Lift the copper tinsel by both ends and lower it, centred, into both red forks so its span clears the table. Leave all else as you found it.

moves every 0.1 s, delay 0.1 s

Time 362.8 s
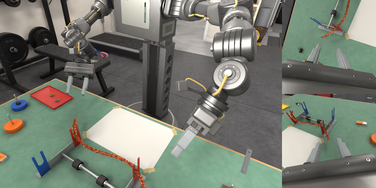C534 R438600395497551414401487496046e405579510 L522594323445578470531553579046e577532407

hold
hold
hold
hold
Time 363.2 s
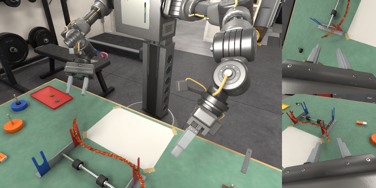C534 R438600395497551414401487496046e405579510 L522594323445578470531553579046e577532407

hold
hold
hold
hold
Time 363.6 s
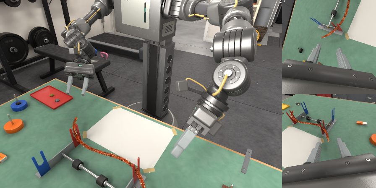C534 R438600395497551414401487496046e405579510 L522594323445578470531553579046e577532407

done
